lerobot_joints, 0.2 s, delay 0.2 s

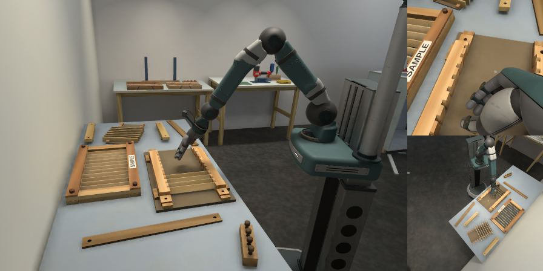R joints 1 35 114 3 91, 624 24 94, 39 60 -70, 25 -80 -54, 13, tips 15 33 125, 21 61 125, 4 60 125. Torso joints 681. Base. Camera 454 1068 617, 6 -93 -37, -100 -8 5
{"j1.pos": 1.0, "j2.pos": 35.3, "j3.pos": 113.9, "j4.pos": 3.2, "j5.pos": 91.4, "grip.pos": 14, "thumb_x.pos": 15.4, "thumb_y.pos": 32.6, "thumb_z.pos": 124.7, "index_x.pos": 21.4, "index_y.pos": 60.8, "index_z.pos": 125.5, "middle_x.pos": 4.4, "middle_y.pos": 60.5, "middle_z.pos": 124.8, "t1.pos": 681.3, "forward.pos": 0.0, "left.pos": 0.0, "turn_left.pos": 0.0}

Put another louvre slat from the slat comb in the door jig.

{"j1.pos": 7.0, "j2.pos": 43.8, "j3.pos": 98.8, "j4.pos": 5.0, "j5.pos": 86.3, "grip.pos": 14, "thumb_x.pos": 15.5, "thumb_y.pos": 32.8, "thumb_z.pos": 124.7, "index_x.pos": 21.3, "index_y.pos": 60.4, "index_z.pos": 125.5, "middle_x.pos": 4.4, "middle_y.pos": 61.1, "middle_z.pos": 125.1, "t1.pos": 681.4, "forward.pos": 0.0, "left.pos": 0.0, "turn_left.pos": 0.0}
